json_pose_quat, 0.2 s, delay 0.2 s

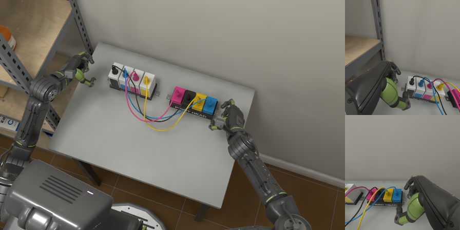R 548 -230 144, 19 61 -77, 97 -25 4, 34, tips 15 13 110, 15 81 110, 7 43 74, -10 40 65, -22 39 58. L 545 219 186, 35 -57 -74, -89 -45 -8, 34, tips 15 -13 110, 15 -81 110, 6 -43 74, -10 -40 66, -22 -40 59. Base. Camera 15 -237 1378, 36 11 -93, 33 -95 1
{"right": {"position": [0.548, -0.230, 0.144], "rotation": [0.194, -0.737, -0.583, -0.282], "gripper": 0.034, "thumb": [0.015, 0.013, 0.110], "index": [0.015, 0.081, 0.110], "middle": [0.007, 0.043, 0.074], "ring": [-0.010, 0.040, 0.065], "little": [-0.022, 0.039, 0.058]}, "left": {"position": [0.545, 0.219, 0.186], "rotation": [0.156, 0.788, -0.501, 0.323], "gripper": 0.034, "thumb": [0.015, -0.013, 0.110], "index": [0.015, -0.081, 0.110], "middle": [0.006, -0.043, 0.074], "ring": [-0.010, -0.040, 0.066], "little": [-0.022, -0.040, 0.059]}, "base": [0.000, 0.000, 0.000]}

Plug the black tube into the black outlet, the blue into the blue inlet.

{"right": {"position": [0.538, -0.232, 0.153], "rotation": [0.196, -0.736, -0.583, -0.281], "thumb": [0.016, 0.013, 0.110], "index": [0.016, 0.080, 0.110], "middle": [0.007, 0.043, 0.073], "ring": [-0.010, 0.040, 0.066], "little": [-0.021, 0.039, 0.059]}, "left": {"position": [0.536, 0.224, 0.195], "rotation": [0.159, 0.788, -0.499, 0.324], "thumb": [0.016, -0.014, 0.110], "middle": [0.007, -0.043, 0.074]}}
